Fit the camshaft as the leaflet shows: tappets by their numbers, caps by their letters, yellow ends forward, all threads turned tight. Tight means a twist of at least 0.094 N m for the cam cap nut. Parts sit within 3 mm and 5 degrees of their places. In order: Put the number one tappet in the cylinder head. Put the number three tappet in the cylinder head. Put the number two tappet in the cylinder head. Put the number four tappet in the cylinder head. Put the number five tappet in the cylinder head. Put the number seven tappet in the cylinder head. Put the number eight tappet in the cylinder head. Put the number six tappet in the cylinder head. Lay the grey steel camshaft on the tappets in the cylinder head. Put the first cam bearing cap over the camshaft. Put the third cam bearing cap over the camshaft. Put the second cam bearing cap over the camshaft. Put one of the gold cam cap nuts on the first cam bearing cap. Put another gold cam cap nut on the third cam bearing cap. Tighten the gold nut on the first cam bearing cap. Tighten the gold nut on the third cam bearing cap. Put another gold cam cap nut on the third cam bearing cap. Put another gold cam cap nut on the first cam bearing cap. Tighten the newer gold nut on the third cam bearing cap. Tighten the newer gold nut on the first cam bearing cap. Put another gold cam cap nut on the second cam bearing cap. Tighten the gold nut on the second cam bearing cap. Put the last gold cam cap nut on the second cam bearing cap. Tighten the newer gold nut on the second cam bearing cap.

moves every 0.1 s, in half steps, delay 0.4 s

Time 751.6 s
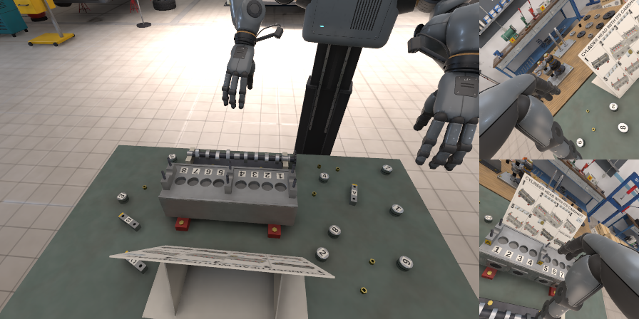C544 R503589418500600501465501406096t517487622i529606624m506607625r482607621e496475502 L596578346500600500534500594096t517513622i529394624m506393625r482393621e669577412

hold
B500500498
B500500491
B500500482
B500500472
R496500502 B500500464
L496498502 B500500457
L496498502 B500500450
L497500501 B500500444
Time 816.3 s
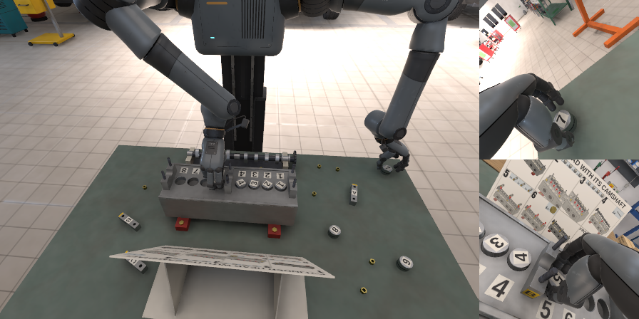C544 R482640377500600500483500401033t516522624i526572625m506572625r486543556e434520392 L645668414500600500400500510046t517484623i526421625m506422624r487460566e622533429

R469424498r500499505 L500498500
R438418498500502500500r500500504
R406432498500504500500
R384454496
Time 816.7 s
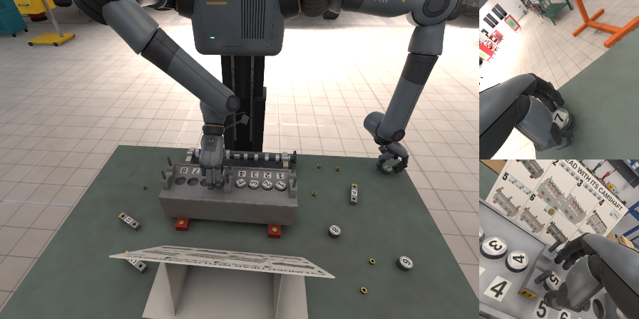C544 R481635377500600500483500401055t516511624i527583625m506583625r487541562e434518393 L645668414500600500400500510046t517484624i526422625m506422625r487460567e622534429

R375474496502504501500
R372486496e382492586
R373494495499504502500e361524608
R371500498e369538627
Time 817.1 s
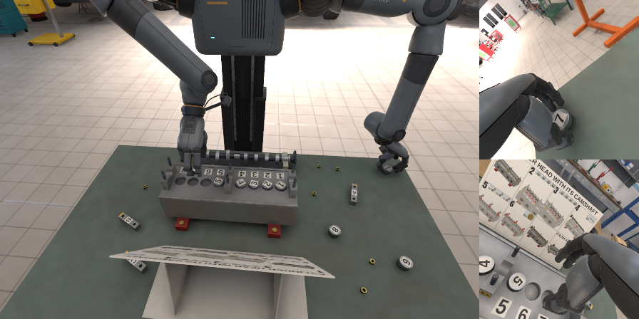C544 R462619377501600500481500402060t516508624i527585625m506585625r487540566e416498403 L645668414500600500400500510046t517485624i526422625m506422625r487460567e622534429

R369500497500504500500e394538635
R368500496500504500500e419538636
R370502495500504500500e445536623
R370502495499504502500e467528603
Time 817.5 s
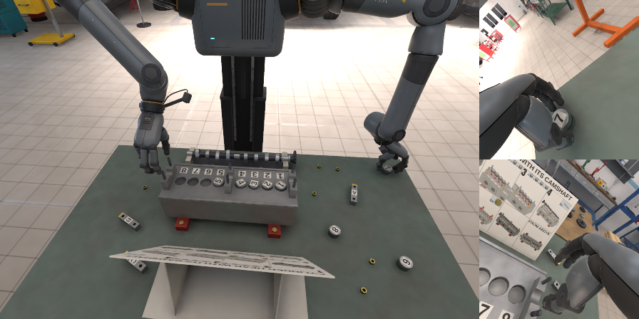C544 R438617376500600500479500402060t516508624i527585625m506585625r487540566e395499419 L645668414500600500400500510046t517485624i526422625m506422625r487460567e622534429

R371506493499504502500e481520575
R373512495
R384522496500502500500
R403530496500504500500
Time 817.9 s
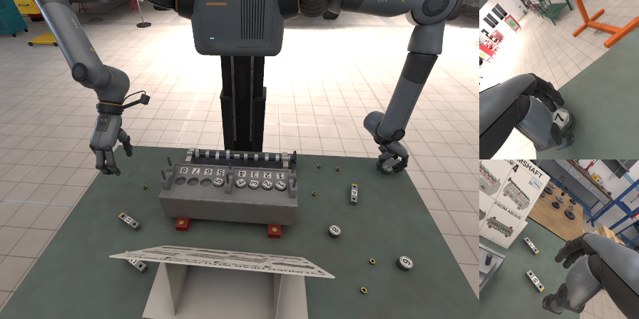C544 R410618376501600500477501403060t516508624i527585625m506585625r487540566e377507448 L644668414500600500400500510046t517485624i526422625m506422625r487460567e622534429

R435536496
R464538497
R486524501
hold
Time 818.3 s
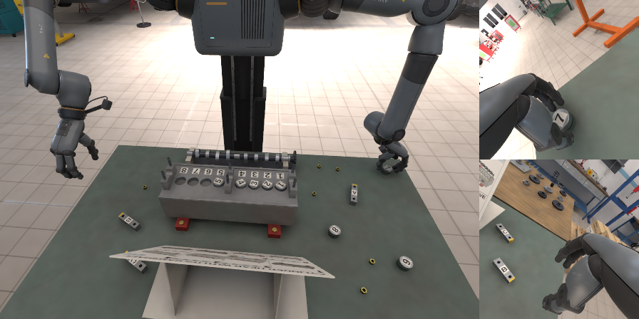C544 R383621376501600500474500403060t516508624i527585625m506585625r487540566e375510459 L645668414500600500400500510046t517485624i526422625m506422625r487460567e622534429

hold
hold
hold
hold
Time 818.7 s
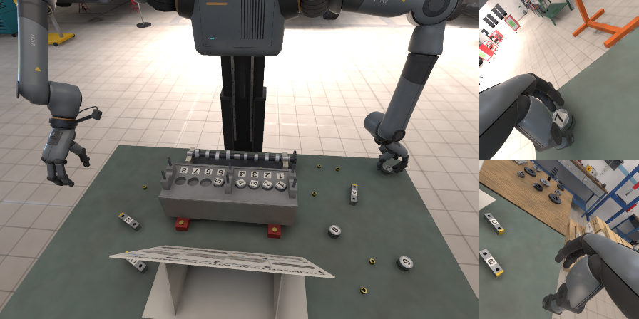C544 R376628375500600500474501404060t516508624i527585625m506585625r487540566e375512455 L645668414500600500400500510046t517485624i526422625m506422625r487460567e622534429

R498500499 L498500499
hold
hold
hold
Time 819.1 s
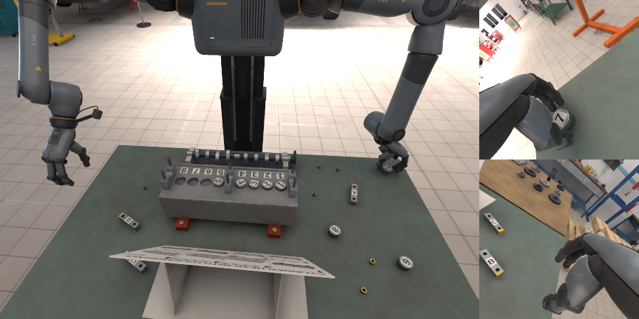C544 R376628376500600500473500404060t516508624i527585625m506585625r487540566e375512455 L645668414500600500400500510046t517485624i526422625m506422625r487460567e622534429

Lt500494500i499506500m500506500
L500498500t500489500i499511500m500511500
Lt500492499i500503499m500503499r500500499
Lt500499500i500501500m500501500r500501500
Lt500501500i500501500m500501500r500500501
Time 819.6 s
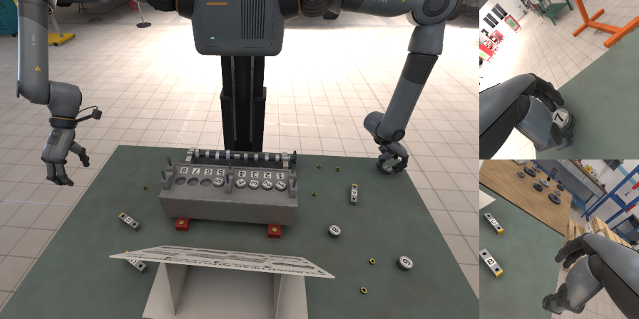C544 R376628376500600500473500404060t516508624i527585625m506585625r487540566e375512455 L644668414500600500400500510044t517484624i526423625m506423625r487460567e622534429

Lt501490498i499507499m500507499r500500499
Lt502478494i499512497m500512496r500500497
Lt503473491i499514496m500513495
Lt502476493i499512497m500512496r500500497
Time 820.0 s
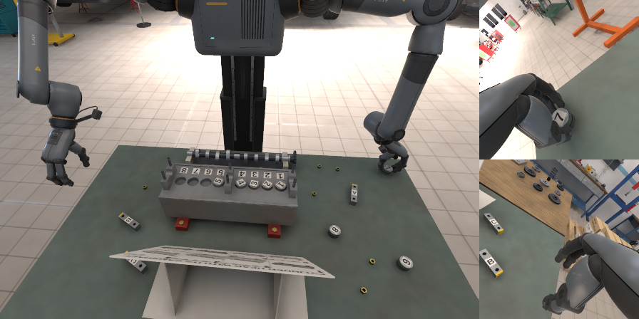C544 R376628375500600500473500404060t516508624i527585625m506585625r487540566e375512455 L644668414500600500400500510033t517478623i526428625m506428625r487460567e622534429

L501502503t502478493i499512497r500500497
Lt502480494m500511496r500500497
Lt502482495i499510498m500509497r500500497
Lt502484496i499509498r500500497
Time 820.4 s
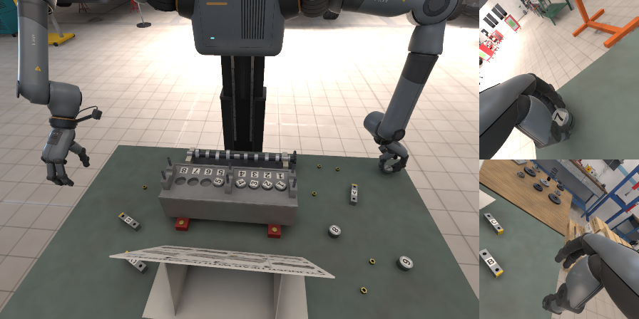C544 R376628375500600500473500404060t516508624i527585625m506585625r487540566e375512455 L644668414500600500400500510026t517474623i526431624m506431624r487460564e622534429

Lt502485497i499508499m500508498
Lt502487497i499507499m500507498r500499498
Lt501488497m500506498
Lt501489497i500506498r500499499
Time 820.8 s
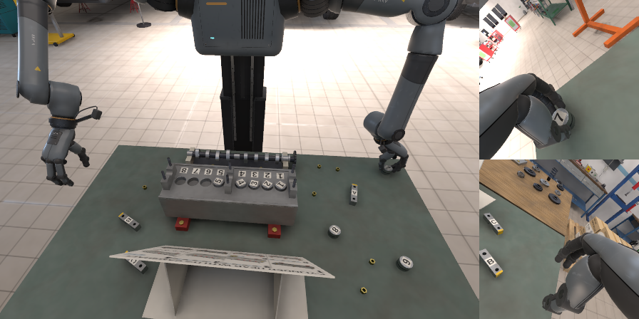C544 R376628375500600500473500404060t516508624i527585625m506585625r487540566e375512455 L644668415500600500400500510027t517475623i526431624m506431624r487460560e622534429

Lt501490498i500505499m500505499r500499499
L498488499500502500500t501490498r500499499
L494462499500504500500t501488498i500506499r500499499
L474440494500510500500m500506498r500499499
L439432489500518500500
L411434482500524500500t501490498
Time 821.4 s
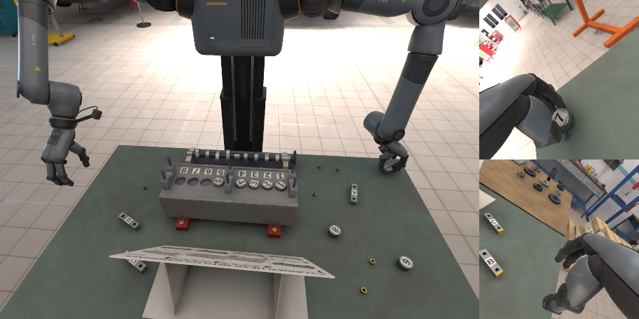C544 R376628375500600500473500404060t516508624i527585625m506585625r487540566e375512455 L645668415500600500400500510027t517475623i526431624m506431624r487459558e622534429

L395444477499526502500t501491498i500505499m500505498
L385454474499526502500t501492498
R501500498 L383462475500528500500i500504499m500504499
L382466476500528500500e493504473
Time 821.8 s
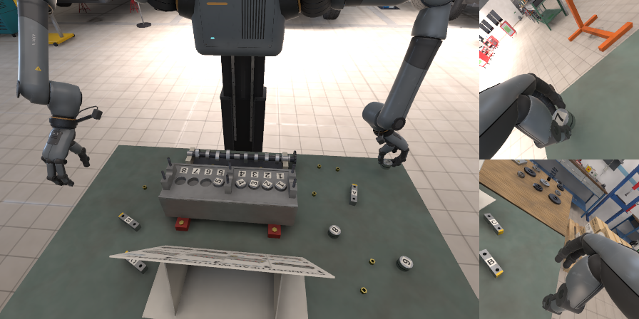C544 R376627375500600500473500404060t516508624i527585625m506585625r487540566e375512455 L638657413500600500402500518028t517475623i526431625m506431625r486457556e624524435

L382466476500526500500t501491498e490510462
L383466475500526500500t501490498i500505499m500505498e487518455
L382468476502528501500t501488498i499507499m500507498e483518446
L380468475499528502500
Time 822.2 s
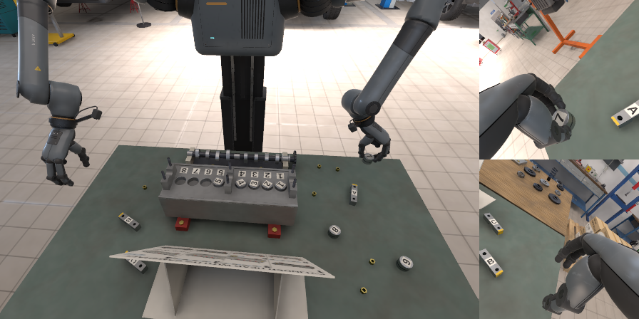C544 R376628375500600500473500404060t516508624i527585625m506585625r487540566e375512455 L613646408500600500407500537028t517476623i526431625m506431624r486457556e624519437

L383468475500526500500
L384468476500526500500
L383468475500526500500t501491498i500505499m500504499
L382466476500526500500t501492498i500504499
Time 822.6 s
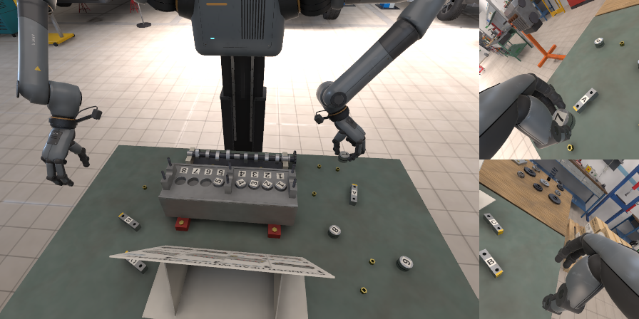C544 R376628375500600500473500404060t516508624i527585625m506585625r487540566e375512455 L584637403500600500418500558028t517476623i525431625m506432624r486457556e620524423

L382466476499528502500t501494499i500503499m500503499
L382468476501528503500r500500501e426514428
L382468476502526501500e419514433
L383466475500526500500t501492499e416510441
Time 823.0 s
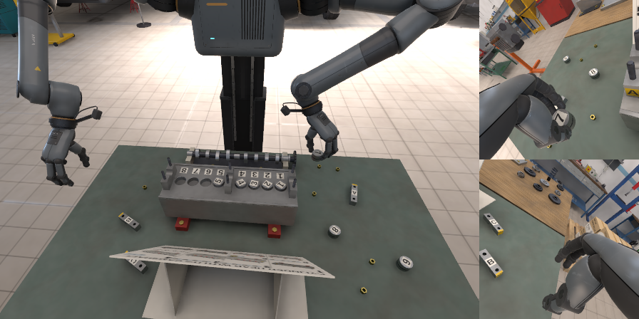C544 R376627375500600500473500404060t516508624i527585625m506585625r487540566e375512455 L558630398501600500431501573028t517476624i525432625m506432625r486457556e609531406

L384468476500528500500i500504499m500504499e415508452
L384468476500528500500t501491498
L383466475499526502500t501492498
L382466476499526502500
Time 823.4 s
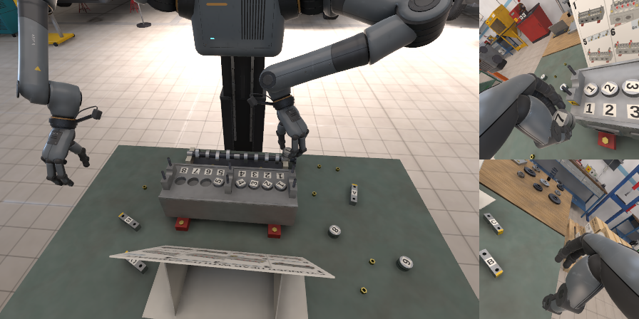C544 R376628375500600500473500404060t516508624i527585625m506585625r487540566e375512455 L534624393500600500446500584028t517477624i525431625m506432625r486457557e595534395

L382468476499528502500
L382476476499528502500t501491498
L382484476500526500500t501490498i500505499m500505498r500500499
L384506476502526501500
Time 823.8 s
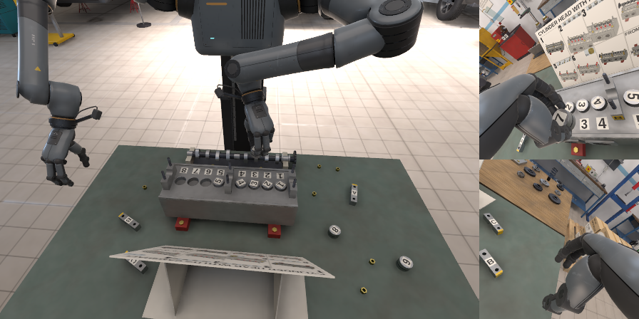C544 R376628375500600500473500404060t516508624i527585625m506585625r487540566e375512455 L508616388501600500464500593028t517476624i525431625m506431625r486457557e576535385

L389534476501526503500e426526503
L412560480498526503500e439538508
L444580488499524502500e461546512
L472582493499520502500
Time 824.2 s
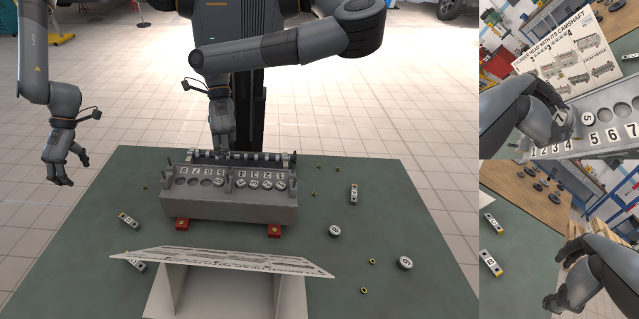C544 R376628375500600500473500404060t516508624i527585625m506585625r487540566e375512455 L482611383501600500484500599028t517476623i525431625m506432625r486457557e557533382

L493568496499514502500t501489498
L502544497499508502500
L503520499
Lt500490498
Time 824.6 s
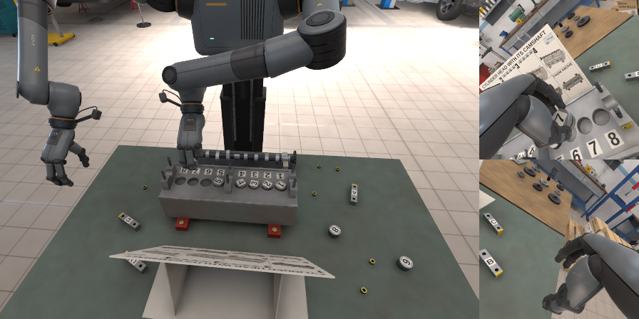C544 R376628375500600500473500404060t516508624i527585625m506585625r487540566e375512455 L461625379501600500505500600028t517476623i525431625m506432625r486457556e541543384

hold
hold
Lt501491498
L501500498
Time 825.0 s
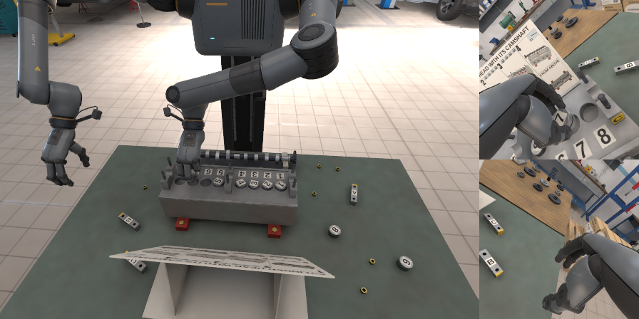C544 R376628375500600500473500404060t516508624i527585625m506585625r487540566e375512455 L461633379501600500510500600028t517476623i525431625m506432625r486457556e541545385

L501508498
L500516500
L500518500
L500516500
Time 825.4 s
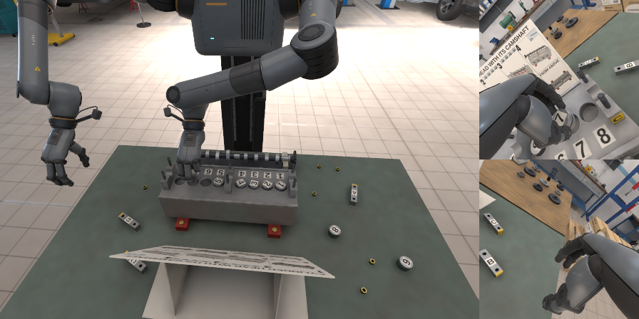C544 R376628375500600500473500404060t516508624i527585625m506585625r487540566e375512455 L461633379500600500510500600028t516476623i525431625m506431625r486457556e541545385

L500518500
L500518500
L500512500
hold
